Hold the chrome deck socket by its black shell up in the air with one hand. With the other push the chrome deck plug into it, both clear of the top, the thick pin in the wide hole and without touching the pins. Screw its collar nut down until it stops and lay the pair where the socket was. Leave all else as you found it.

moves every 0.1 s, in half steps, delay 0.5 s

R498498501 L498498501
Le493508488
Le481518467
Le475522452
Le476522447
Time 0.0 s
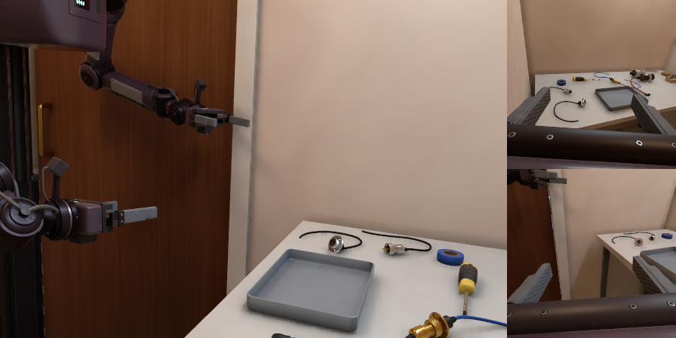C510 R448563462564507577577489437110e365483420 L489528556572507431431497428110e374498636

Le480522445
R499500503500500500460 L499500503500500500460e484522444
R500500504500500504460 L498502501502500503460e492514463
R499500505500498512460 L497506495503502510460e501504495
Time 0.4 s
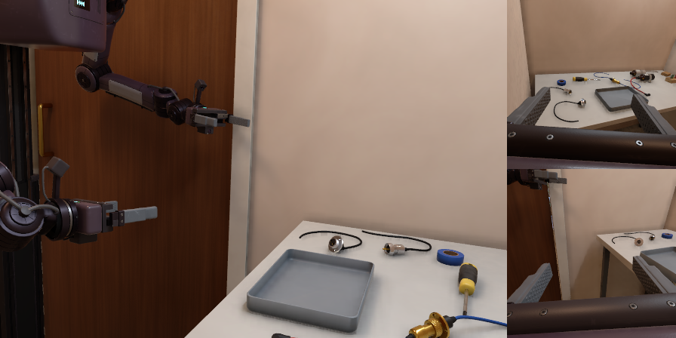C510 R448563462564507577577489437110e365483420 L489527556572507431431497428110e372500633

R501498509500496521464 L495512487505502516500
R504500514501496530500 L491518477509502523460
R506500518499498535500 L488524468512502528462
R504500519500498537500 L488528463512500528500
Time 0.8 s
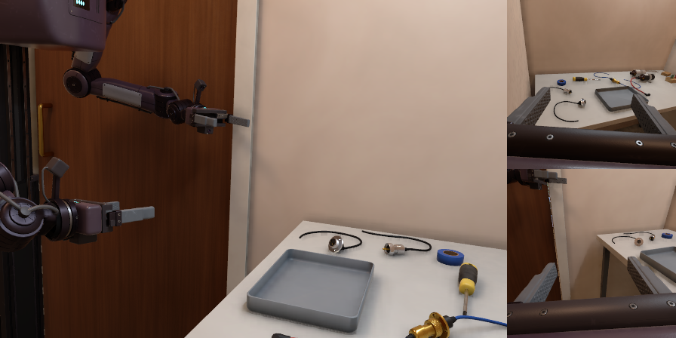C510 R448563462564507577577490437089e365483420 L489528556572507431431497428110e367504621

R505500520500498537500 L484528461512500528500
R507502519499500538500 L481530460512500528500
R507502519498502536500 L481530463512500528500
R505502520498502536500 L479530464512498528500
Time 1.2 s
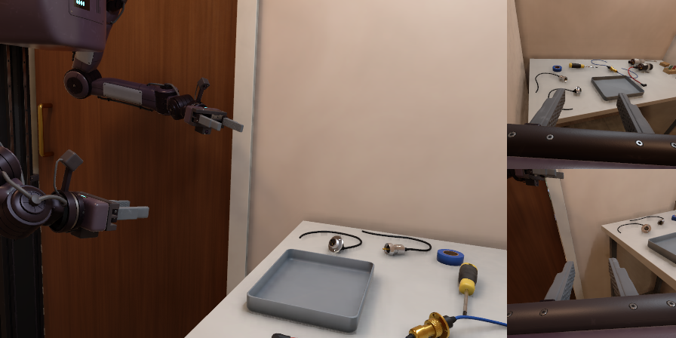C510 R449563465559520578579507439046e367477416 L488532551568524431431489429056e369506620

R505502520498502536500 L477530465512498528500
R507504519495504535500 L476530466513498527500e515514470
R507504519495506535500 L475530468513498527500
R505504520495506535500 L470530469512496528500
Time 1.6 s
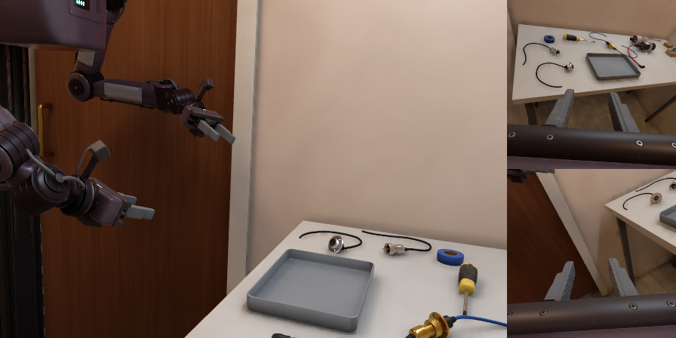C510 R451564468551536578574529439046e370472413 L485539541561544434434481427047e372508617

R505504520495506535500 L470532471512496525500
R505504520494508534500 L468532472514496524500
R507506519492510535500 L466530473515496526500
R506506518492510535500 L463530475515496526500e511510459
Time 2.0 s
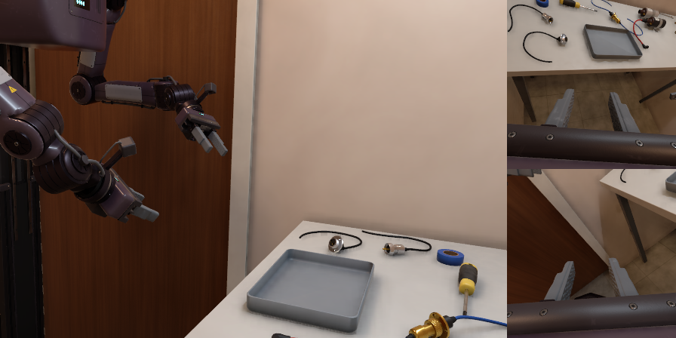C510 R452565472541551575561546435046e373470412 L480546533551562440440475424047e376511611

R506506518491510533500 L462530478515494526500
R504508519490512531500 L460530479515494526500
R504508519490512531500 L459528482514494524500
R504508519488512532500 L458526483516494523500
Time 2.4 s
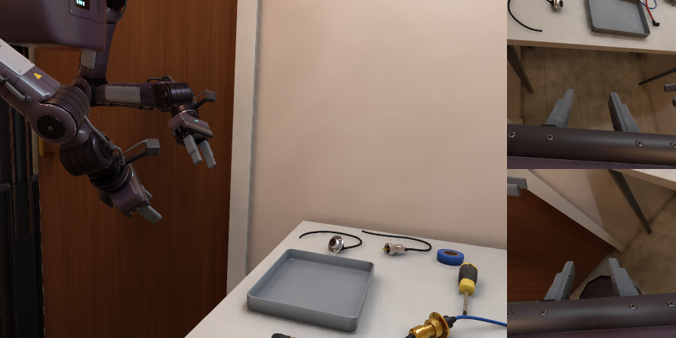C510 R454567476530564570543557430046e377472412 L473553526539576448448472419047e379513605

R506508518488514532500 L457528486517492525500
R505508516487514530500 L455528487517492525500
R505510516485514530500 L454526488517494522500
R503510517485516530500 L453524490517494522500
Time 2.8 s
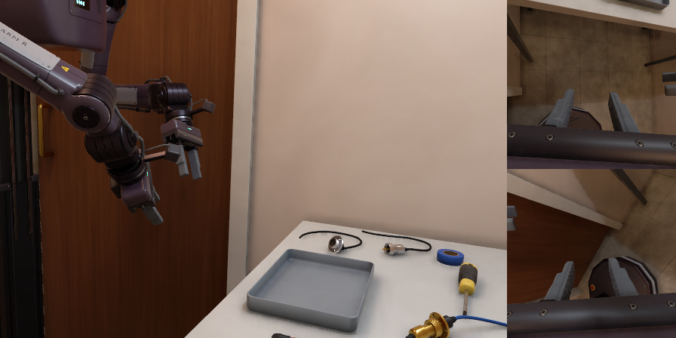C510 R455569480519575564522560423046e382476415 L465560521525588459458472414047e381514598

R503510517485516530500 L452526493517492522500
R505510516484516528500 L450526494519492521500
R505510516481516527500 L451524496519492521500
R504510514481518527500 L451522498519492521500
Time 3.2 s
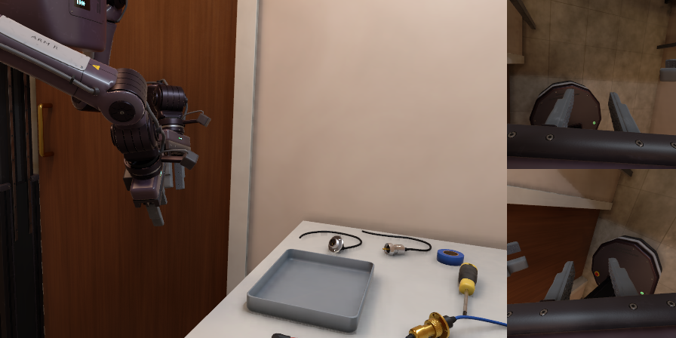C510 R457571483507584554499555416046e390482419 L455566517509596472467476408047e384515593

R503508512480518525500 L453520499521492520500
R499508510479518524500e552504530 L462514501521494520500
R498506508481514520500e550494522 L473508502517494518500
R499502503486510515500 L480506502512494514500
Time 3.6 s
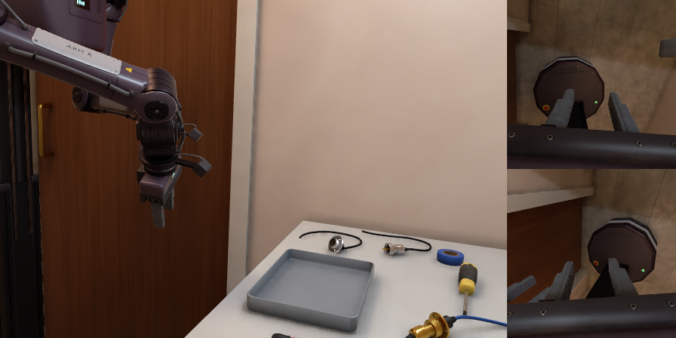C510 R458574486494590543477541412046e400487425 L445572516494599486476485404047e385515588

R499500503492508509500 L489502504509496508500
L495498503
hold
hold
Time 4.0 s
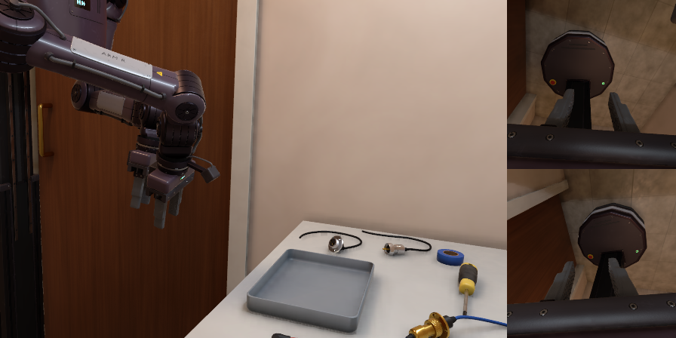C510 R458576488483593533461524411046e408488430 L437575515481598499483496402047e387515583

L499500503
hold
hold
R498498504 L499500505
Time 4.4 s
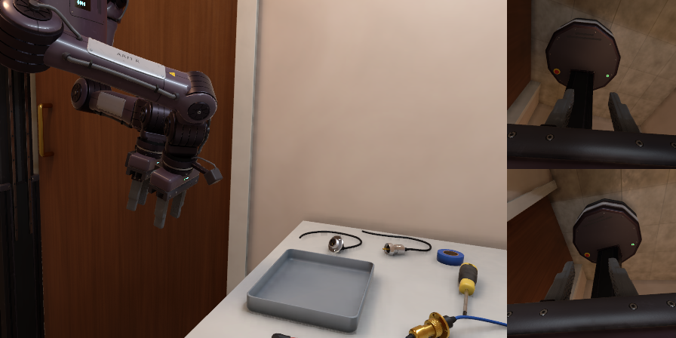C510 R458576488479594529456517412046e413488433 L435576515476597504485500401047e388515579

L499500505
hold
hold
hold
B503497503
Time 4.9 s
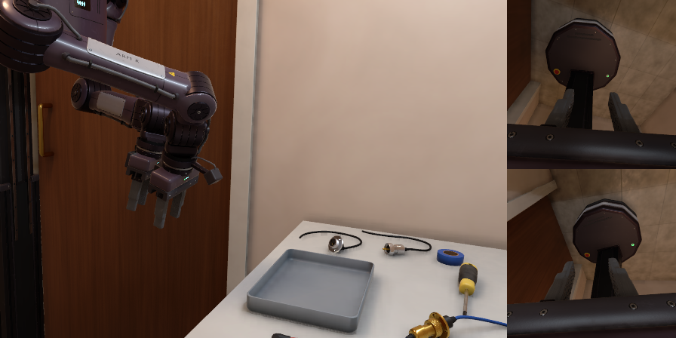C510 R458576488479594529456517412046e413488433 L435576516476597504485500401047e388515580

B509493508
B515489514
B520485518
B526480523
B532476528
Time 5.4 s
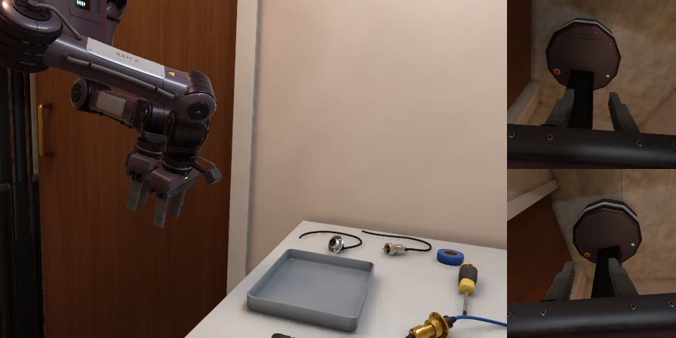C510 R458576488479594529456517412046e414488433 L435576516476597504485500401047e388515579

B536473533
B540471536
B544468539
R498498504 B547465542
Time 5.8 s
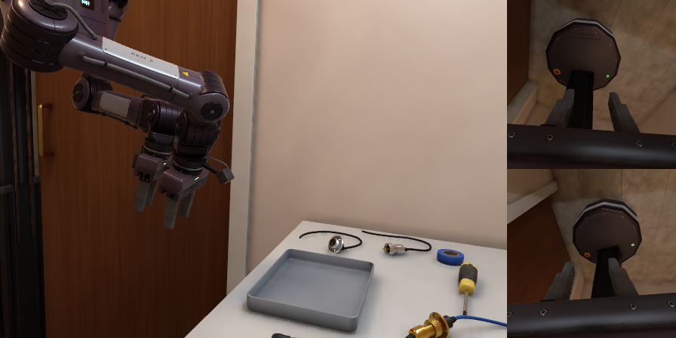C510 R465576487478594528459517410046e423488430 L441576513476597503489500401047e392515575

B550464545
B553463547
B554461548
B555460549
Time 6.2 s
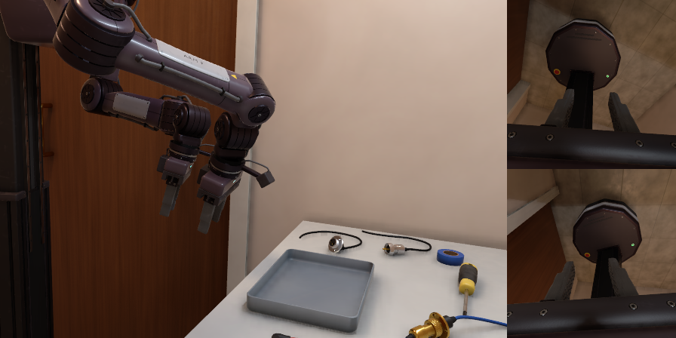C510 R487576482475594525470517406046e455488420 L460576506476597500500500400047e406515560

B555460550
B554461549
B554461548
B552463546
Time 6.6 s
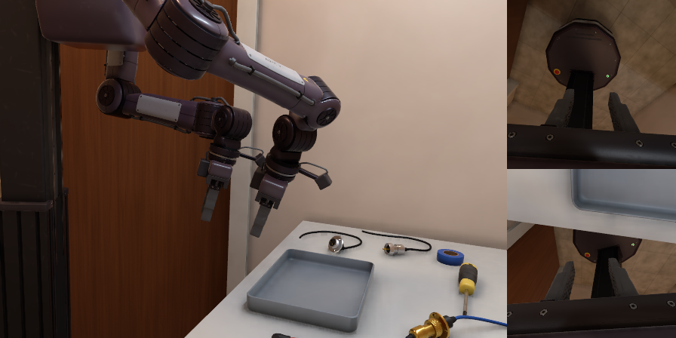C510 R514576480472594522483517403046e492488414 L485576500476597497514500401047e423515545

B550464545
B547466542
B543468539
B539471535
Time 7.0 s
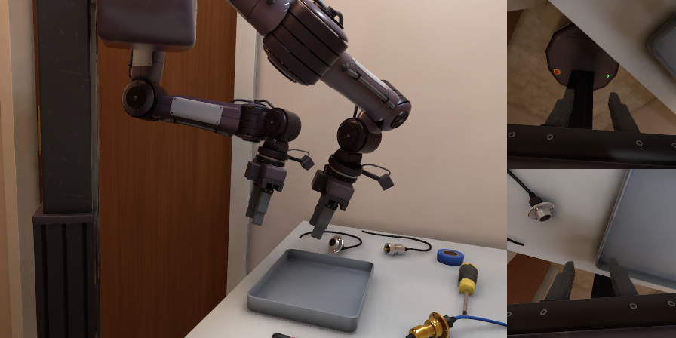C510 R540576482469593518496517402046e522488413 L508576497476597494527500404047e438515536

B535474531
B530478527
B525481523
B519485518
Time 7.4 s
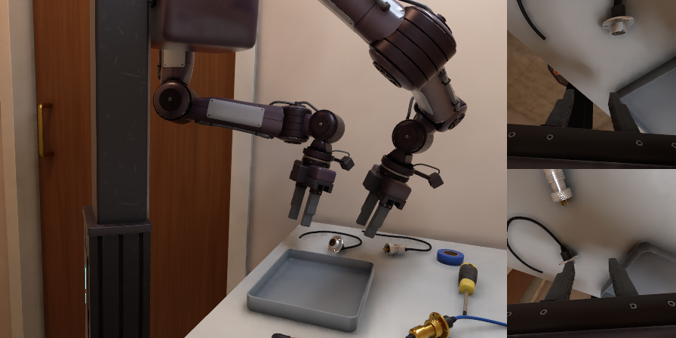C510 R570576488467593513511517402046e566488418 L536576499477597490542500409047e462515525

B514490513
B508494507
hold
hold
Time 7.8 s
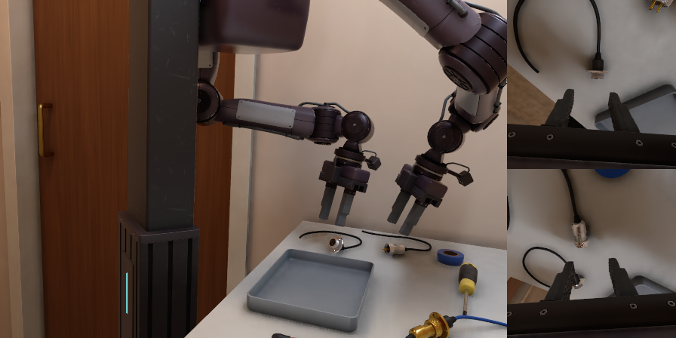C510 R585576493466593510520517403046e583488422 L550576501478597488549500413047e473515522

R495506503497500502492
R498514508494498506500e509498539
R498524513490498510500e515494558
R497532515486498512500e512494574
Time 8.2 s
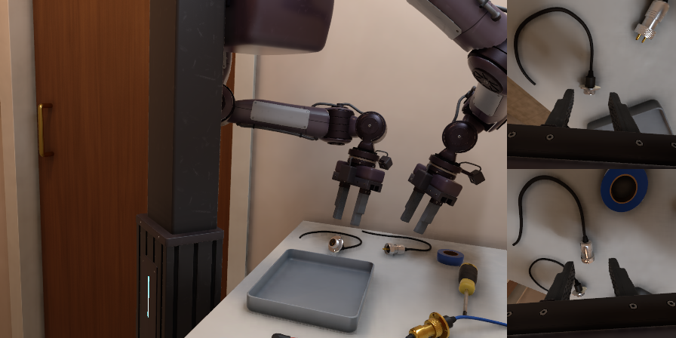C510 R593576497466593508524517404046e594488425 L558576503479597487553500415047e479515520

R492534514485498511500e508496581
R488532511485498511500e501494585
R487530505485498511500e495496591
R486526504485498511500e485494594
